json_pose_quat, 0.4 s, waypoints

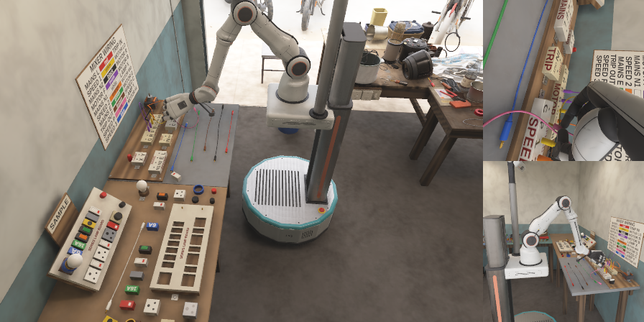R 707 65 76, 61 -51 -60, 64 77 0, 0, tips 24 54 155, 26 77 157, 9 64 89, -15 61 80, -31 60 72. Base. Camera 201 1439 1132, 6 -70 -71, -100 -8 0
{"arm": {"position": [0.707, 0.065, 0.076], "rotation": [0.421, 0.304, 0.841, -0.153], "gripper": 0.000, "thumb": [0.024, 0.054, 0.155], "index": [0.026, 0.077, 0.157], "middle": [0.009, 0.064, 0.089], "ring": [-0.015, 0.061, 0.080], "little": [-0.031, 0.060, 0.072]}, "base": [0.000, 0.000, 0.000]}

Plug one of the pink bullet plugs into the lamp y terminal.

{"arm": {"position": [0.707, 0.065, 0.072], "rotation": [0.420, 0.305, 0.841, -0.153], "thumb": [0.026, 0.061, 0.152], "index": [0.028, 0.070, 0.153], "middle": [0.009, 0.064, 0.088], "ring": [-0.015, 0.062, 0.079], "little": [-0.031, 0.059, 0.072]}}
